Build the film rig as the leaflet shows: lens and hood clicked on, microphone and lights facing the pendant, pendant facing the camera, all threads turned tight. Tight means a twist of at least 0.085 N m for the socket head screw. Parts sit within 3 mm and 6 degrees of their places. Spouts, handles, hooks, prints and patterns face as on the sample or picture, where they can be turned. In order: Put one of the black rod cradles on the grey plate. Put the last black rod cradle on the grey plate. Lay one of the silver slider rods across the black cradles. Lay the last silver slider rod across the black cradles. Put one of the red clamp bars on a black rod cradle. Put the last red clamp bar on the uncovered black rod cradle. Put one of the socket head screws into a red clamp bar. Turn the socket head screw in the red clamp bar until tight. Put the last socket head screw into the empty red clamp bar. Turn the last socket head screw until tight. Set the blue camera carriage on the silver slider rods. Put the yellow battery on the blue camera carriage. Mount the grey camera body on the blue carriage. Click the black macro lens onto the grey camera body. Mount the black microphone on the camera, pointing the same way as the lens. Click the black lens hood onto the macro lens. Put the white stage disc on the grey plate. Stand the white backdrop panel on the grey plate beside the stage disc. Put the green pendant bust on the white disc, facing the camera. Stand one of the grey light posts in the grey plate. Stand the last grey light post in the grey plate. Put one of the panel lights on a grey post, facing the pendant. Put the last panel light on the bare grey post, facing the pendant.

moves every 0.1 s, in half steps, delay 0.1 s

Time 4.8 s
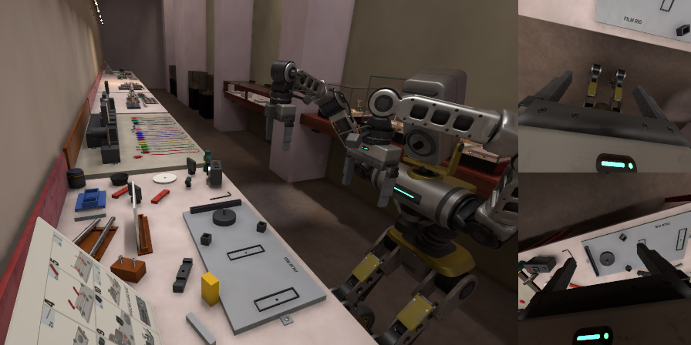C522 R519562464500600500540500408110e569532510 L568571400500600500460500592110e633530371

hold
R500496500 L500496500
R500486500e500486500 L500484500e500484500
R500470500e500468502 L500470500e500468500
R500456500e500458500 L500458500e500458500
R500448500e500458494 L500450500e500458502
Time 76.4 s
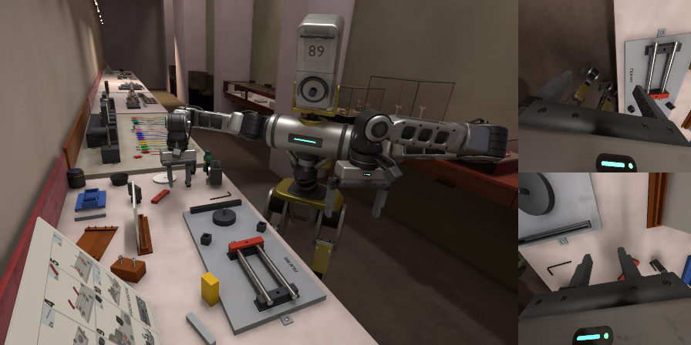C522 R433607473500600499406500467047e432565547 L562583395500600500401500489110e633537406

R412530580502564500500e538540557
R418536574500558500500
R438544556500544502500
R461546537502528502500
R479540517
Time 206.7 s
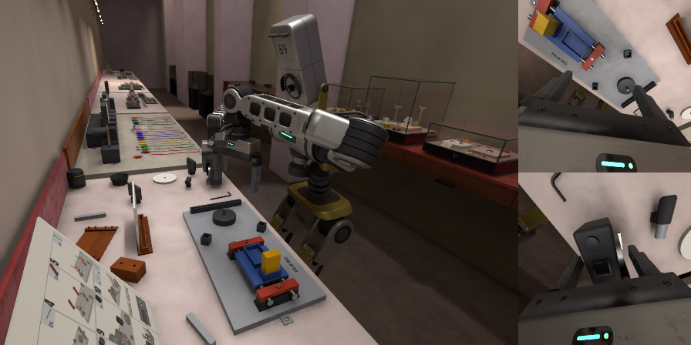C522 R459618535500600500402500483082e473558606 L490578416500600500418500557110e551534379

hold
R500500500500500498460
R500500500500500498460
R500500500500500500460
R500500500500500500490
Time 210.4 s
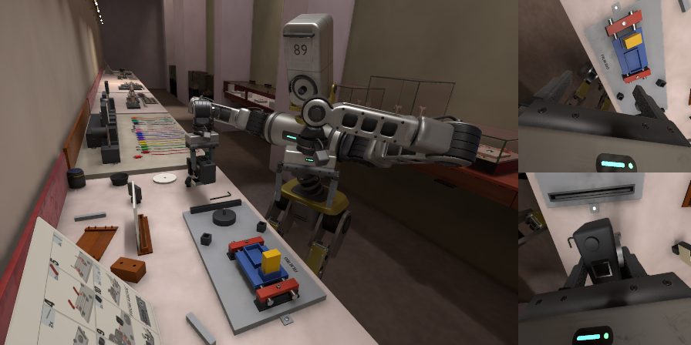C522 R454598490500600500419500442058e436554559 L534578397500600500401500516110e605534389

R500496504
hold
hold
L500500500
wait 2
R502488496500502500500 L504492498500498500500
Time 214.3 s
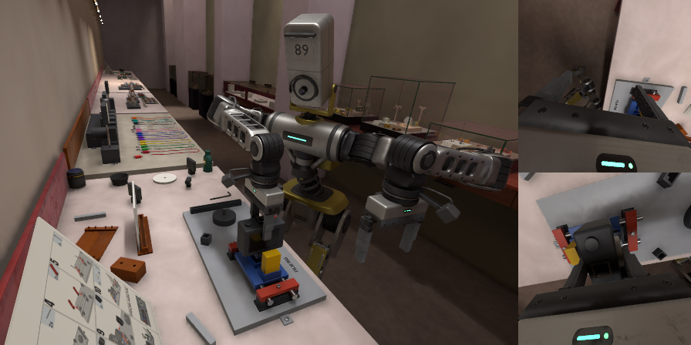C522 R507599396500600500455500589058e476539461 L570589367500600500407500464110e634551398

R498506502
R498508502
R498508500
R500508500
R500508500
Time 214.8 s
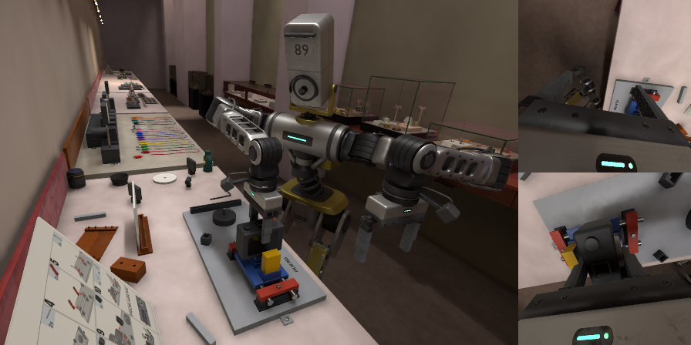C522 R507602396500600500455500589058e475540461 L570589367500600500407500464110e634551398

R500508500
R500508500
R500508502
R500508502
R500504502
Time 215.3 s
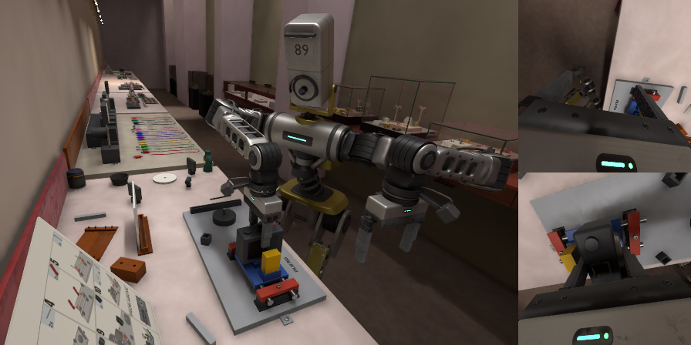C522 R507605396500600500455500589058e475542460 L570589367500600500407500464110e634551398

hold
hold
R500502500500500500517
R500500500
R500490500
R500476500
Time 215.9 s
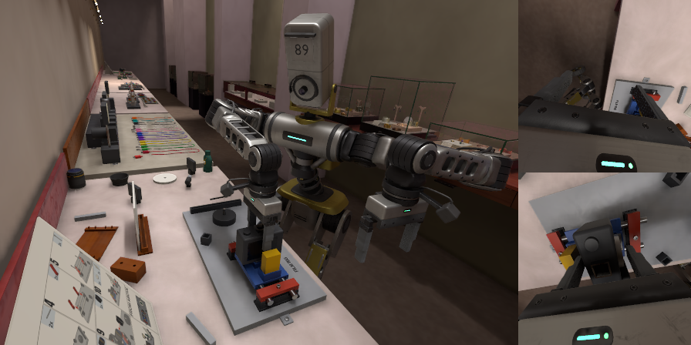C522 R507605396500600500455500589075e475541461 L570589367500600500407500464110e634551398

R500456500
R498442502
R492442506498500502500
R482452513498500504500
R457466531498502508500
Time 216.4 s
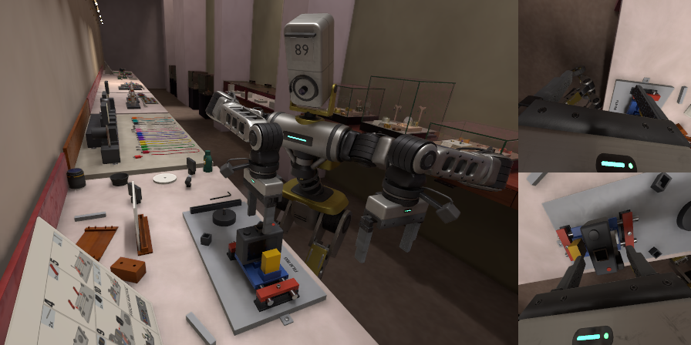C522 R505591398499600499455501589075e474534463 L571589367500600500407500464110e634551398

R435476546496504512500
R414484560494504514500
R404490569492504516500
R400494573491506518500
R398498573493506518500
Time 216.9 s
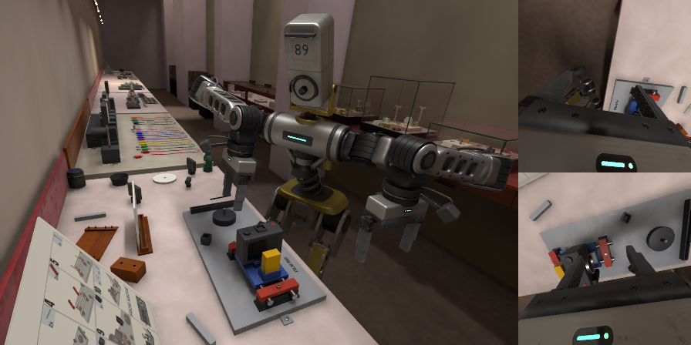C522 R482587414485599492459501591075e456526481 L570589367500600500407500464110e634551398

R400500571493504518500e448480585
R398502571493504518500e454484587
R400502571493506518500
R398504571495506518500
R398506571495506518500
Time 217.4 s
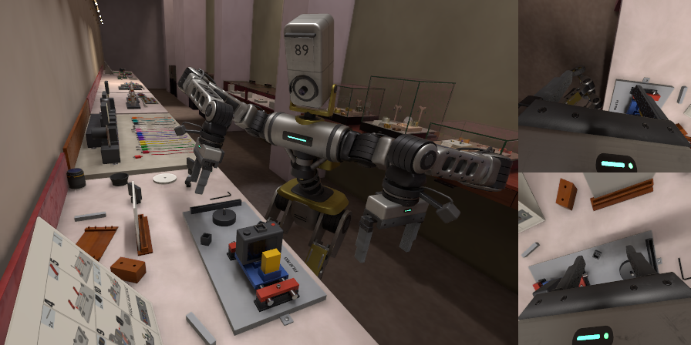C522 R455588433469594487463501593075e442523505 L570589367500600500407500464110e634551398

R398506571493504518500
R400506571493504518500e473516593
R400508571495506520500e479520591
R400510571495506520500e481536592
R398510571495506518500e479562593
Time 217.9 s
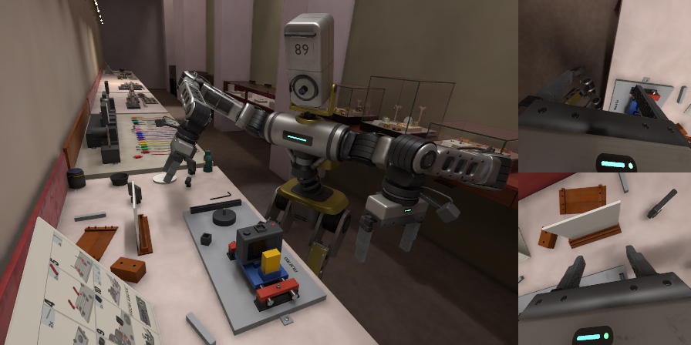C522 R430590451454587484467500594075e436527525 L571589367500600500407500464110e634551398

R398510571493506518500e487566592
R398512571495504518500e496570588
R398512569495504520500
R398514569495506520500
R398514569495506518500
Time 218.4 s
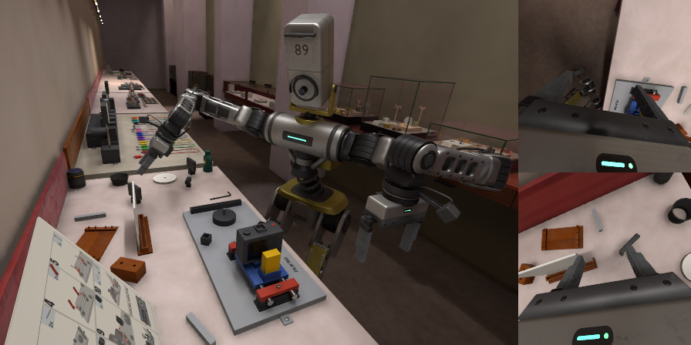C522 R400593472438576481472500596075e435548554 L570589367500600500407500464110e634551398

R398516569495506518500
R398518569495506518500
R400518569495504518500
R400520567495504518500
R400524565495504518500
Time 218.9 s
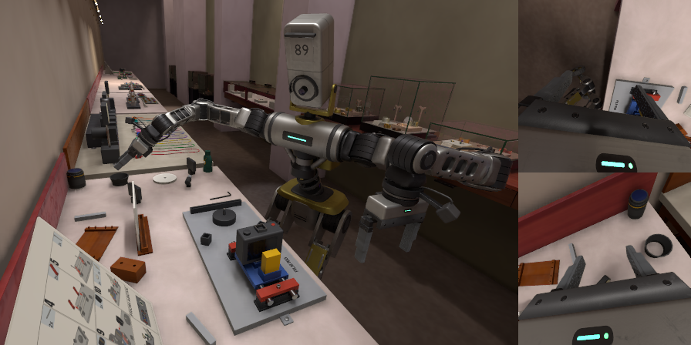C522 R373598490426565482476500597075e440559567 L570589367500600500407500464110e634551398

R398526563495504518500
R400528561495504518500
R404534555496504516500
R411540545496504514500
R427542528498502510500
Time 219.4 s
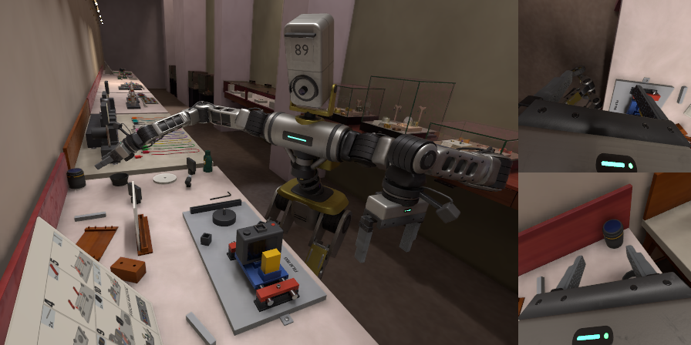C522 R346607507417552483480500598075e440560567 L570589367500600500407500464110e634551398

R448538513498502506500
R466528501e483504470 Le502500500
R476516493e489506474
R488508494
hold
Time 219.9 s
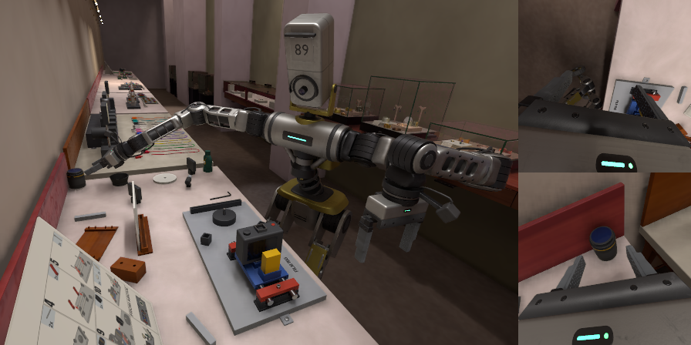C522 R337614508415550483480500598075e436561560 L570589367500600500407500464110e634551398

hold
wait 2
R490508498
R480516495
R470520493
R466522493
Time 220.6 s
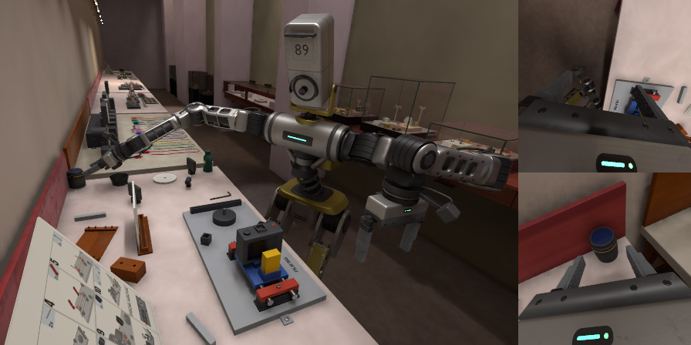C522 R334616507415550483481500598075e434561555 L570589367500600500407500464110e634551398

R464522493
R464522493
R464522493
R466522493e489524448
R470520493e489526448
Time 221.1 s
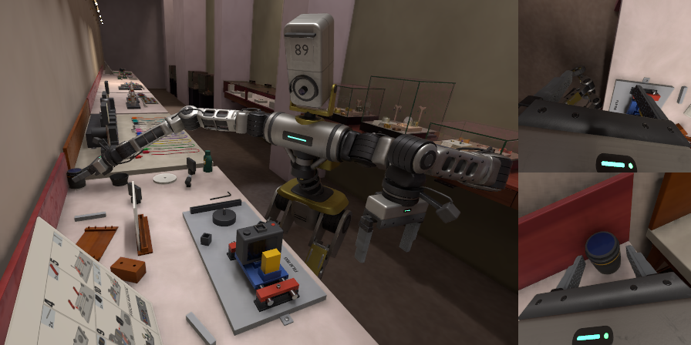C522 R324622505415550483480500598075e430565541 L570589367500600500407500464110e634551398

R476514495e495520456
R486504498
hold
hold
R498500500500500500460
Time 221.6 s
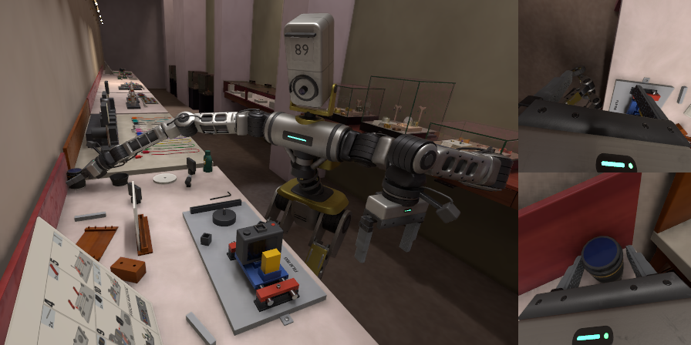C522 R320624504415550483480500598075e429568535 L571589367500600500407500464110e634551398

R498500500500500500460
R498500500500502500460
R500500500500502500490
R500500500500500500490
R500500500500500500490
